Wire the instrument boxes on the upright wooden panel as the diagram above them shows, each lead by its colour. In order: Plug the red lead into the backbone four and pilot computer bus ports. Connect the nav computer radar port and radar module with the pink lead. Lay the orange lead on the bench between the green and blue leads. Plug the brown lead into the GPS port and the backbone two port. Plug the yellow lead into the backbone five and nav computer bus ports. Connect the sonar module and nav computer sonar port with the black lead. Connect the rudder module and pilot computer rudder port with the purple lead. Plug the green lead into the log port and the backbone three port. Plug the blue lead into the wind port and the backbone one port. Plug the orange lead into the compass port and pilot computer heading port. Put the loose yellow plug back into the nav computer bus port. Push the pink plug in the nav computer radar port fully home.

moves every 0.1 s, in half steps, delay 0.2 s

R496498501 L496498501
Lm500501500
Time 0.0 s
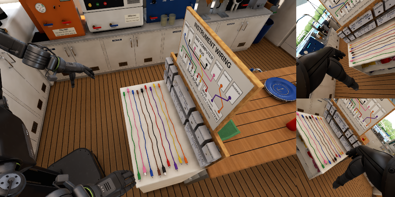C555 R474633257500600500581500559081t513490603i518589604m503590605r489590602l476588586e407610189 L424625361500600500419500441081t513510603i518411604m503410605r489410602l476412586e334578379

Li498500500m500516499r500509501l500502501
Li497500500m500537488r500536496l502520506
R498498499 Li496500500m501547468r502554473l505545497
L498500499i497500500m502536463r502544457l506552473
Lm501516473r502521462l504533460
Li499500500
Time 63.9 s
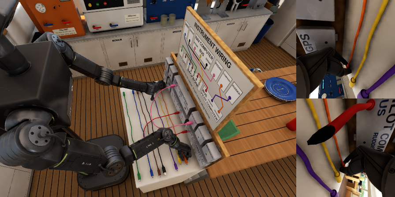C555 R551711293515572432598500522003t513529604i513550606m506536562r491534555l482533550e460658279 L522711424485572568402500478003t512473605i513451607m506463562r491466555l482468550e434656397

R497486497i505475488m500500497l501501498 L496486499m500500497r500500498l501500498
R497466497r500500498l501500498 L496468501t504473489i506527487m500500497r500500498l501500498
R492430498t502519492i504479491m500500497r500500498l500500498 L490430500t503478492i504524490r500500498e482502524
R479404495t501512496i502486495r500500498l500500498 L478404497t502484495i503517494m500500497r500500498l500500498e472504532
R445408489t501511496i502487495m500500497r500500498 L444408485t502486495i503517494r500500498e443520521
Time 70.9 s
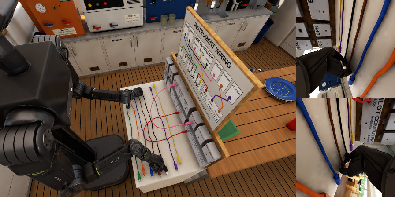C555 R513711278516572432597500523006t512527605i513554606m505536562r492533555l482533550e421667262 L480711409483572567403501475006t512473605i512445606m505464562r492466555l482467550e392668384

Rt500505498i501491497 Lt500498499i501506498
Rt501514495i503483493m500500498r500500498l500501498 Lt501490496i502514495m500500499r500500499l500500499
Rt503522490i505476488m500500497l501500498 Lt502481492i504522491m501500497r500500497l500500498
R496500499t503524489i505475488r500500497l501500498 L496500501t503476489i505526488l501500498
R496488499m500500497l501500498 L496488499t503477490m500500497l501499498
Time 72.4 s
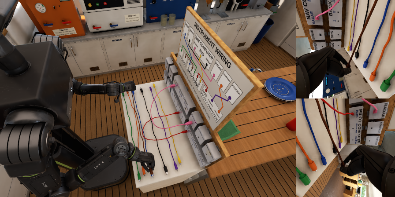C555 R499691276529572437591499541002t513529604i513549606m505537553r492534548l482534543e405663251 L468692405496572569400501494001t513470604i513450606m506463554r492465548l482466543e374665389

R446496493500462500500 L454496487500540500500t503478490i505523489
R453478524500474500500t502519492i504479491r500501499 L475476492500532500500t503479491i504521491
R470460559500484500500t502522491i504477489 L507456497500524500500t502482493i503518493
R495454591500486500500t502520492i504479491r500501499 L544452506500524500500t502484494i503516494
R519460609500478502500t502522490i504477489 L569460514500530502500t501489496i502512496m500500499
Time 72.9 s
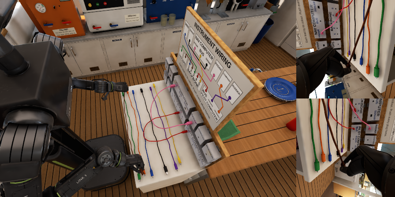C555 R489688278543572445579499561002t513529604i513550606m505538553r492535547l482535543e397654238 L461688402514572568402501520002t513470604i513450606m506462553r491464547l482465543e361658399

R537468620500468502500t503524490i504476489 L580472519500536502500
R543474621500462502500 L579480521500540500500t501486495i502514495
R545480620502458500500 L576486518498540500500t502483494i503517494
R546484618502456500500 L572490517498540500500t502481493i503519492
R548488618502456500500 L571494515498540500500t503479492i504521491
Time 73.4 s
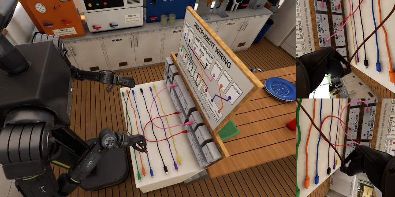C555 R496681303553571455565501576002t513529604i513550606m505538553r492536547l482535542e411663249 L477682406530572563410500544002t513471604i513450606m506462552r491464547l482465543e374656415

R548492618502454500500 L571500515498540500500t503477490i505523489
R549498621502454500500 L569506512498540500500t503476490i505524489
R547504620502454500500 L567510512498540500500
R548512618502454500500 L564516509498542500500
R546516618502454500500 L562522509498542500500
